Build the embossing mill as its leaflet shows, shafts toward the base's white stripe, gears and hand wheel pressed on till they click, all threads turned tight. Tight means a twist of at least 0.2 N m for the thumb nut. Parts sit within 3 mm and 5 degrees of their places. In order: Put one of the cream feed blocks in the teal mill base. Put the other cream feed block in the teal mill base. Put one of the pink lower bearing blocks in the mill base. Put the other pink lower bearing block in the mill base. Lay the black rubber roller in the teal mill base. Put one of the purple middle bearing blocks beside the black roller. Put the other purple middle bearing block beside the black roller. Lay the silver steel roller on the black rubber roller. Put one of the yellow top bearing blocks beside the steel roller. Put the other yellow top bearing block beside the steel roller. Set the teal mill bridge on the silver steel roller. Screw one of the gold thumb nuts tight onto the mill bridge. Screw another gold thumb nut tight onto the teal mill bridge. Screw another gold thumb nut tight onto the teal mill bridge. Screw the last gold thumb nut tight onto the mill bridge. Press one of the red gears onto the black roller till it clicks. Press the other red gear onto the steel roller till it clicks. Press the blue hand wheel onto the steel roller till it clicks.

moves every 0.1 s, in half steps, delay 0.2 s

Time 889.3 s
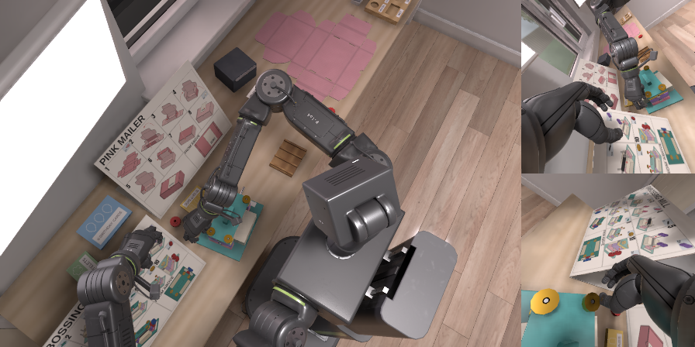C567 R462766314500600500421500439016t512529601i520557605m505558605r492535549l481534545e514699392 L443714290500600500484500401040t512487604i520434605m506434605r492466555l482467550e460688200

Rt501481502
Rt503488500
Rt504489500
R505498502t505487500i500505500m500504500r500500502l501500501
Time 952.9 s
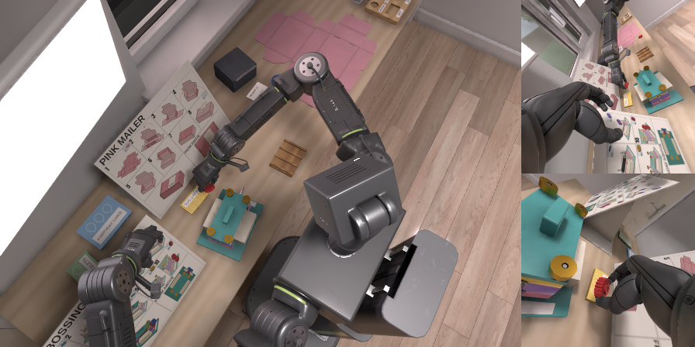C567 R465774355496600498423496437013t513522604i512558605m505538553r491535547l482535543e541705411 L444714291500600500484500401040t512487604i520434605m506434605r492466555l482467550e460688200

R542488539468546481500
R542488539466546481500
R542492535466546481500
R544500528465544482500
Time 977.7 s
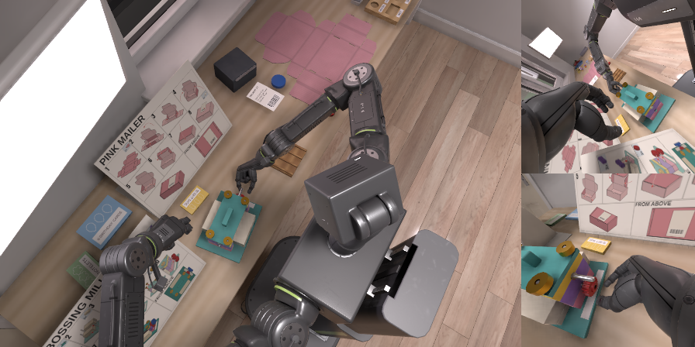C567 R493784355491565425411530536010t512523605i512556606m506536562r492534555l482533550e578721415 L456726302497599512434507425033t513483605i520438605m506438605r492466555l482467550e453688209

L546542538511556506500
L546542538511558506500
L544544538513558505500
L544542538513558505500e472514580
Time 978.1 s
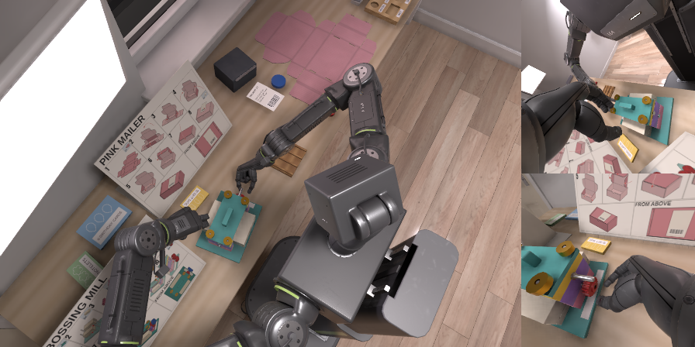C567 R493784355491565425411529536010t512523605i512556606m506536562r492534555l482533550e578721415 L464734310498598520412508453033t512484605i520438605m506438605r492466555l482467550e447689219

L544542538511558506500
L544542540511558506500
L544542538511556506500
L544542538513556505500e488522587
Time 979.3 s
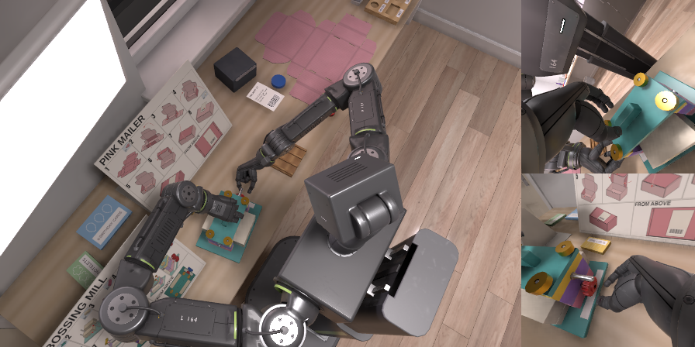C567 R493784356491565424411529536010t512523605i512556606m506536562r492534555l482533550e578721415 L483760328513594532407500538034t512484605i520438605m506438605r492466555l482467550e439700256

hold
L501502497
hold
hold
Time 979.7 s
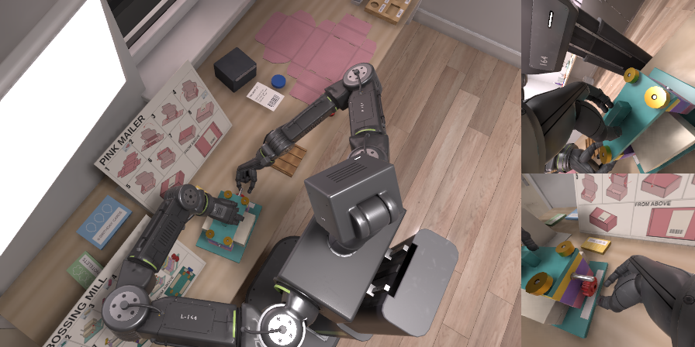C567 R493784356491565424411529536010t512523605i512556606m506536562r492534555l482533550e578721415 L483765328513594532407500538034t512484605i520438605m506438605r492466555l482467550e439704256

hold
hold
L499498498
L498500496
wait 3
Lt500496500i500502500m500503500
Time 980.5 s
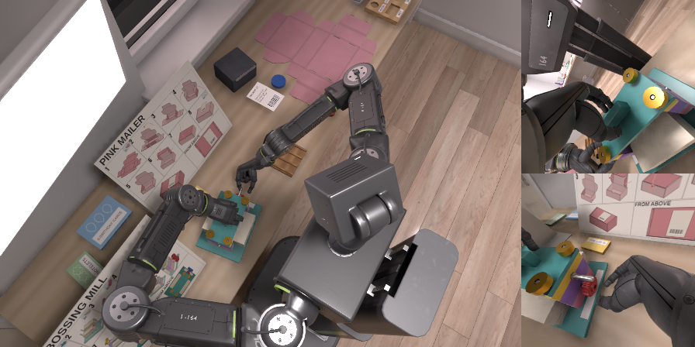C567 R493784356491565424411529536010t512523605i512556606m506536562r492534555l482533550e578721415 L482765327513594532407500538034t512484605i520438605m506438605r492466555l482467550e439704256

Lt500494500i500504500m500505500
Li500504500m500505500
Lt500495500i500504500m500505500
Lt500495500i500504500m500505500
Li500504500m500505500
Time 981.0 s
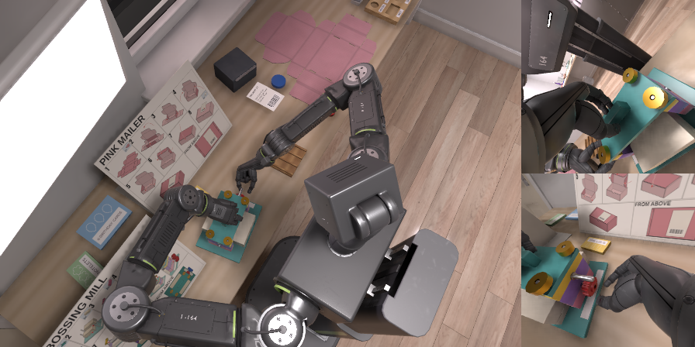C567 R493784356491565424411529536010t512523605i512556606m506536562r492534555l482533550e578721415 L482765328513594532407500538024t513478605i520442605m505442605r492466555l482467550e439704256

Lt500495500i500504500m500505500
Lt500500499i500504500m500505500
Li500504500m500505500
Li500504500m500500499
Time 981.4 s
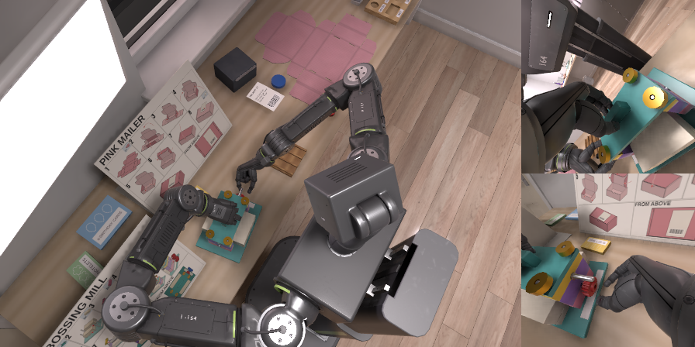C567 R493784356491565424411530536010t512523605i512556606m506536562r492534555l482533550e578721415 L482765328513594532407500538015t513475605i520446605m506448605r492466555l482467550e439704256

Li500505500m500499499
Lt500500501i500502500m500501499
Lt501485496i499507497m499509497r500500499l500500499
Lt503470488i497514494m499516493r500500497l501500498
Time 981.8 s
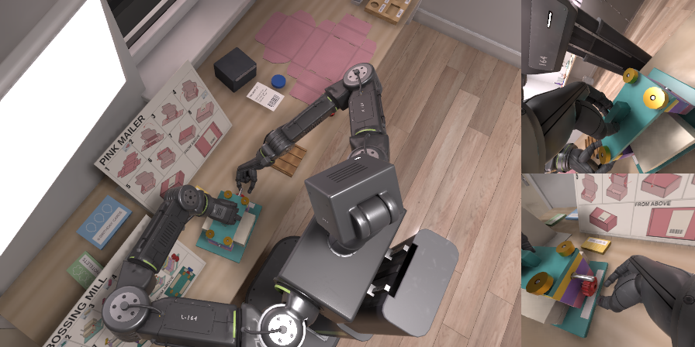C567 R493784356491565424411529536010t512523605i512556606m506536562r492534555l482533550e578721415 L482765327513594532407500538015t513476604i520450606m506449605r492466555l482467550e439704256

Lt505462478i496519490m498520489
Lt505463479l501500498
Lt505463478i496520490m496521488r500500498l500500498
Lt505463479r500500498
Lr500500498l500500498
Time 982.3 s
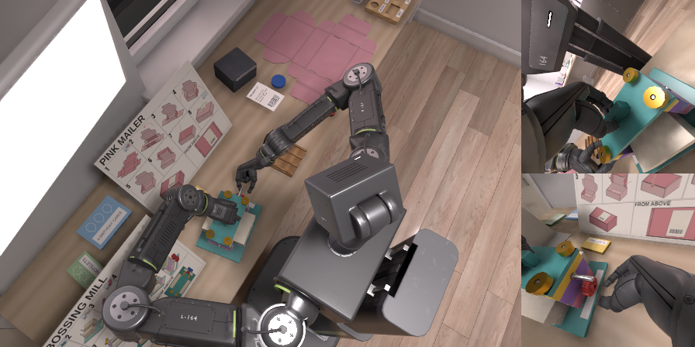C567 R493784356491565424411529536010t512523605i512556606m506536562r492534555l482533550e578721415 L482765328513594532407500537010t513473604i521451605m507451605r492466553l483467548e439704256

hold
R500498496 Lr500500498l501499498
R498498490502500499500
R495498483502502499500
R496498484 Li497520491r500499498l500500499
hold
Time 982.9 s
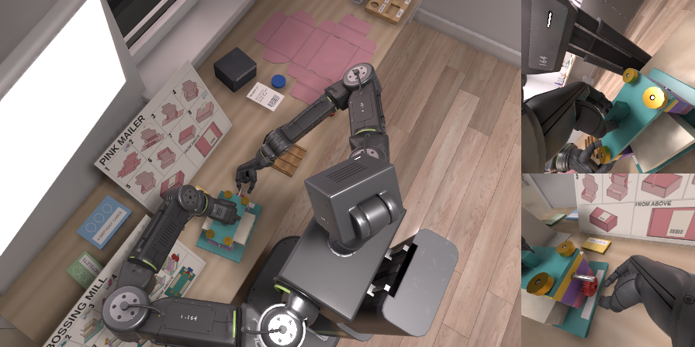C567 R493784355491565425411530536010t512523605i512556606m506536562r492534555l482533550e578721415 L482765327513594532407500538010t512473604i519451605m506451605r492466549l483466545e439704256

hold
R501500497
hold
hold
R500498494
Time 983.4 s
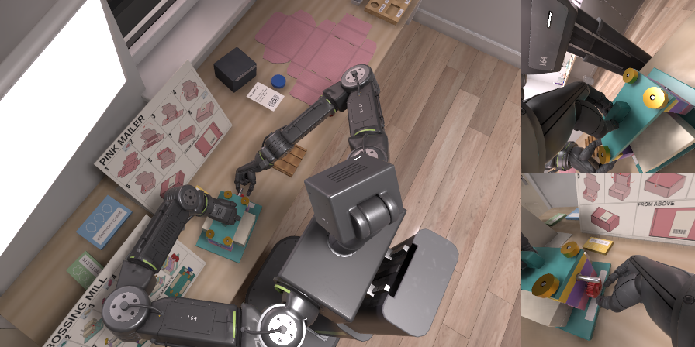C567 R492784353491565425412530537010t512523605i512556606m506536562r492534555l482533550e577722415 L482765327513594532407500538010t512473604i520451605m506451605r492466548l482466544e439704256

R498498490
R497500486
R497500486
R497500486
R497498486
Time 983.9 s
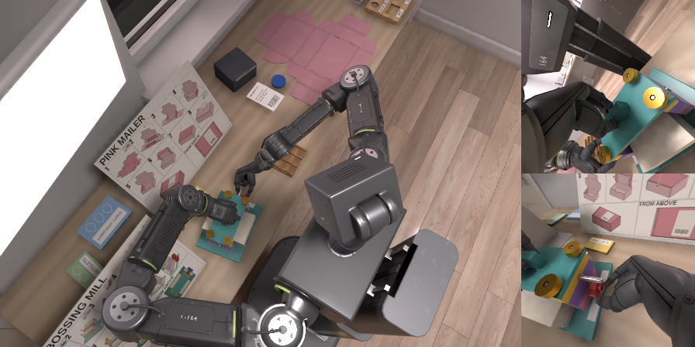C567 R492784352491565425412530537010t512523605i512556606m506536562r492534555l482533550e576723414 L482765327513594532407500538010t512473604i520451605m506451605r492466548l482466544e439704256

hold
hold
hold
hold
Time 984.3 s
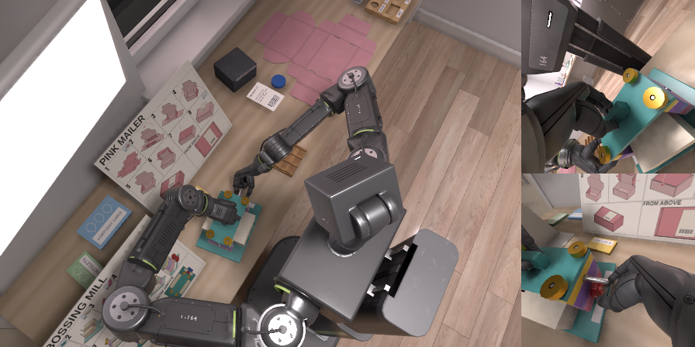C567 R491784350491565425412530537010t512523605i512556606m506536562r492534555l482533550e575724414 L482765327513594532407500538010t512473604i520451605m506451605r492466548l482466544e439704256

hold
hold
R500500496
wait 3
R500498496
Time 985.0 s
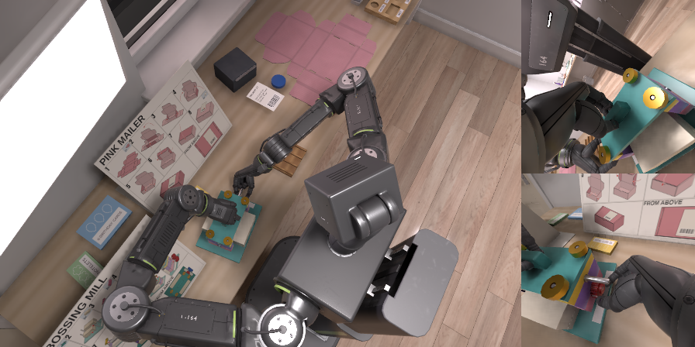C567 R491784350491565425412530537010t512523605i512556606m506536562r492534555l482533550e575725414 L482765327513594532407500538010t512473604i520451605m506451605r492466548l482466544e439704256

R499498492i500499499 Li497519491m498522487r499499499l500499499
R497498488
R497498486
R497498486i501498500
R497498486 Li499520491r500499500
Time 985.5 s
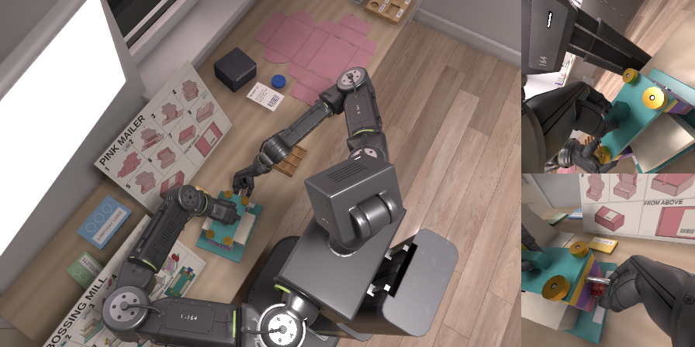C567 R491784350491566425412530537011t512523605i512556605m506537562r492534555l482533550e575725414 L482765327513594532407500538010t512473604i517451605m505451605r491465547l482465543e439704256

hold
hold
Rt502500500 L499498498t504463479i495517492
hold
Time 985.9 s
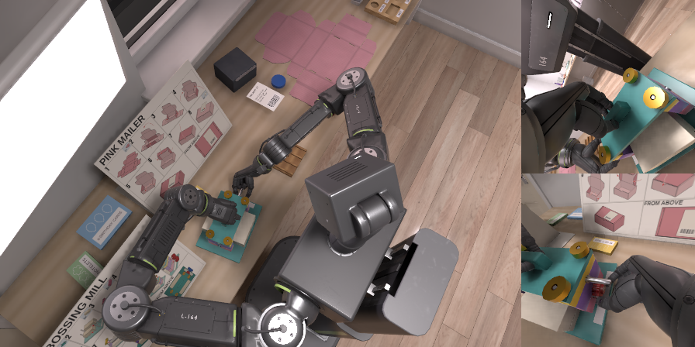C567 R491784350490566425412530538011t512523605i512556605m506537562r492534555l482533550e574726414 L482765328513594532407500538009t513474604i521451605m505452605r491464547l482465543e439704256

R498498484i501498500
R496498480
R495498478t502501499
Ri501497500
hold
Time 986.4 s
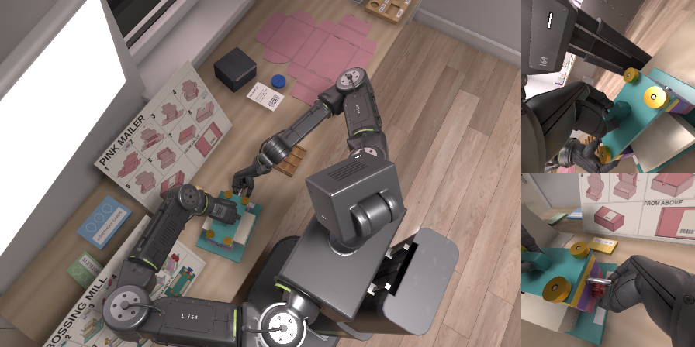C567 R491784349490566426412530538011t512522605i512556605m506537562r492534555l482533550e574726414 L482765328513594531407500538009t513474604i521451605m505452605r491464547l482465543e439704256

hold
R498498484
R500498489t502502500
R502498495
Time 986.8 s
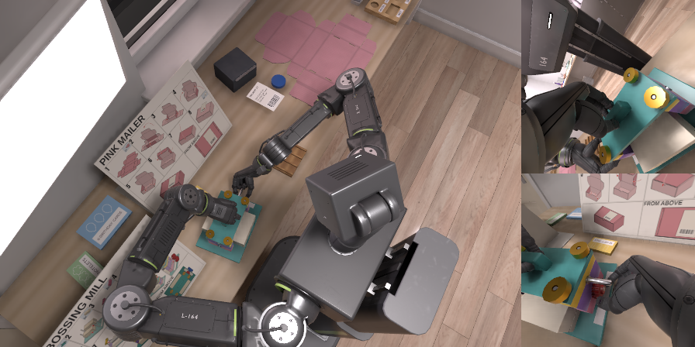C567 R490784349490566426413530539011t512522604i512556605m506537562r492534555l482533550e574726414 L482765328513594531407500538009t513474604i521451605m505452605r491464547l482465543e439704256

R504498498
R504500498
Ri502497499
R501500497t499500500
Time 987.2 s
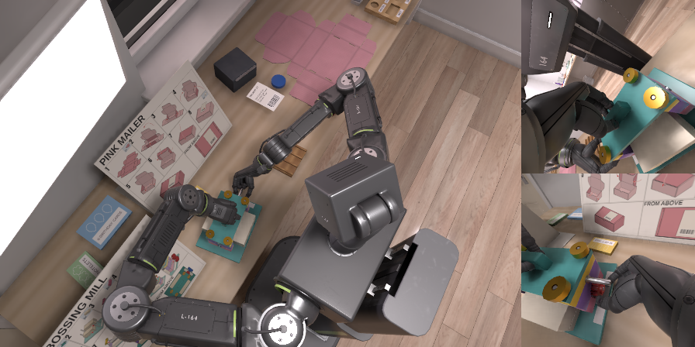C567 R491784350490566425412530537010t514523604i512556606m506537562r492534555l482533550e574725414 L482765328513594532407500538010t513473604i521451605m505451605r491464547l482465543e439704256

Ri501497499
hold
Lt502471487i496514494m499517490
Lt500489497i499505498m500506497
Ri500497500 Lt500501500i501500500m499500500
Lt500501500i501499500m499499500
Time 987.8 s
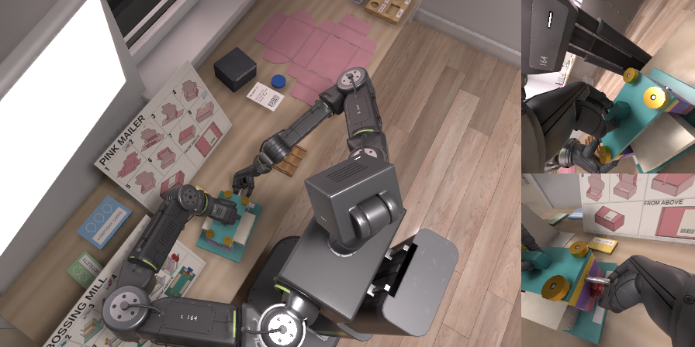C567 R491784350491565425412530537010t513524604i513555605m506537562r492534555l482533550e575725414 L482765328513594532407500538010t513474604i520451605m505451605r491464547l482465543e439704256

R501498497 Lt500501500i500498500m500499500
Ri500498499 Lt500502500i500498500m500498500
Lt500505499i500494499m500494499r500501501l500500501
Lt500509500i499489499m500488499r500500503l501502502
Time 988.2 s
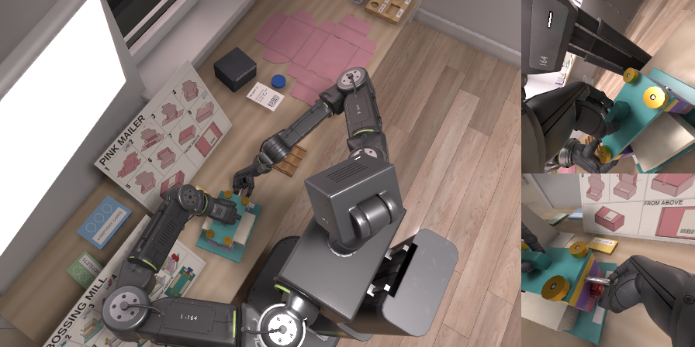C567 R491784350491565425412530537009t513523604i513555606m506537562r492534555l482533550e575725414 L482765328513594532407500538015t513476605i522448606m505449606r491464547l482465543e439704256

Lt500507500r500501503l500502504
Ri500499500 Lm500494500r500501506l500501503
Lt500501500m500499500
Lr500501504l500500501
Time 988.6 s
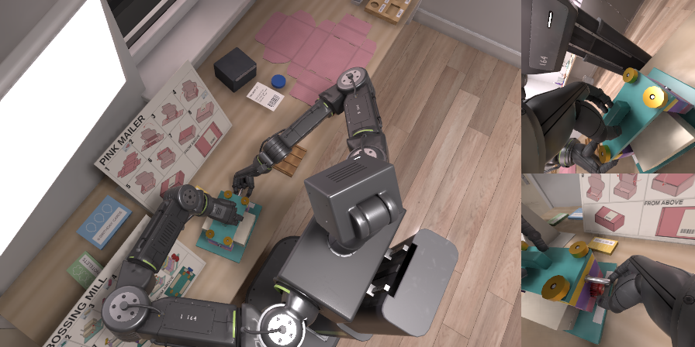C567 R491784350491565425412530537009t513523604i513555605m506537562r492534555l482533550e575725414 L482765328513594532407500537033t513484604i521438605m505437605r491465550l482467546e439704256

Lr500500502l500500501
Lr500500501
Ll501500501
Ll501500501
Li499501500l500500501
Ll500500502
R502496499i499499500 L501494497
R506480510 L501470497e500478496
R511460521502498499500 L503442497498496501500
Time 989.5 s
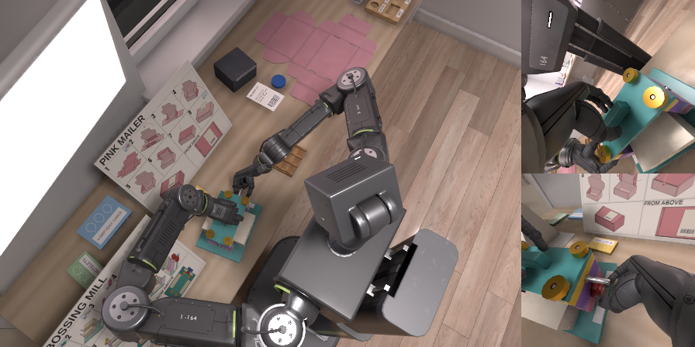C567 R491784350491565425412530537010t513523604i513555605m506537562r492534555l482533550e575725414 L482765328513594532407500538034t513484604i520437605m505437605r492466555l482467549e439704256

R506438526508492503500i499500500 L504418490496482500500
R496430521516484507500i500501500e501450508 L505406481490466497500
R483442518525474509500 L505406474488454496500
R473460520532466511500 L503412471485448495500e511444442
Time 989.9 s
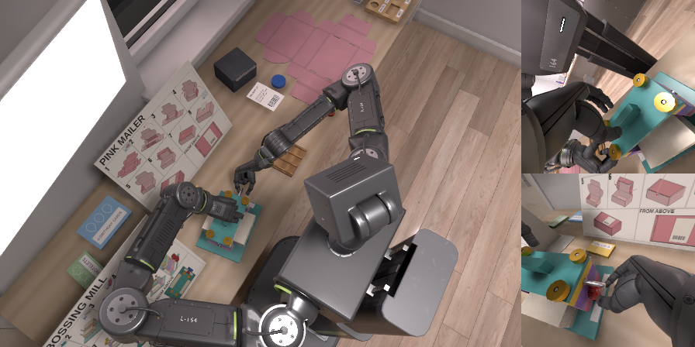C567 R492778353491567426411529536009t513523604i513555605m506537562r492534555l482533550e578721415 L482757327512594531406500534034t513484604i520438605m505437605r492466555l482467550e439699254

R470474523537462511500 L505416470484446493500e515444442
R471476525539460512500 L505416470484446493500
R474478526540462514500 L507416469483446494500
R473478524540460514500 L505418470483446496500
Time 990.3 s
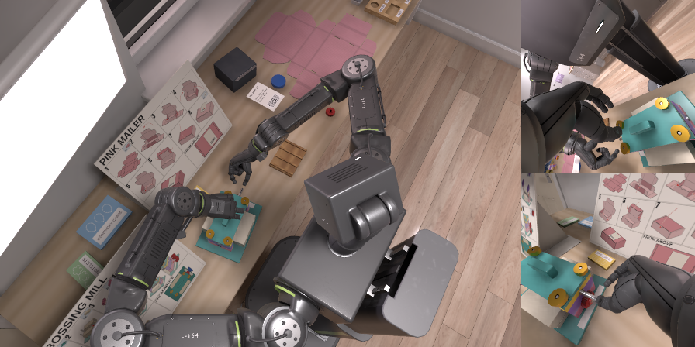C567 R488770357500579438404518523010t513523604i513555605m506537562r492534555l482533550e574714416 L483741322505596526400504504034t513484604i520438605m505437605r492466555l482467550e441688244

R473480524538460515500 L506418472483446496500e527450446
R473480524538460515500 L506418472485446495500e532450446
R474480526538462515500 L505418470485444495500e537450448
R474480526539462512500 L505418470485444495500e538456450
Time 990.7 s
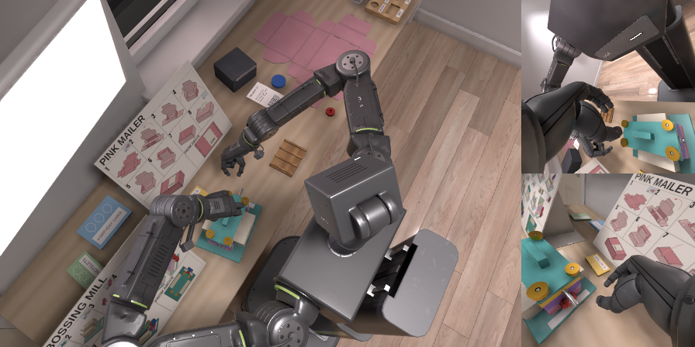C567 R484767363505591460400507502010t513523604i513555605m506537562r492534555l482533550e569710417 L483726317500599517405505470034t513484604i520438605m505437605r492466555l482467550e445680233

R475482523539462512500 L503418471483446494500e538458456
R477482522538464513500 L504422472485450495500e537462463
R482486518531470511500 L504436479488458496500e532470472
R486488514523478508500 L504452483490468497500e524478479
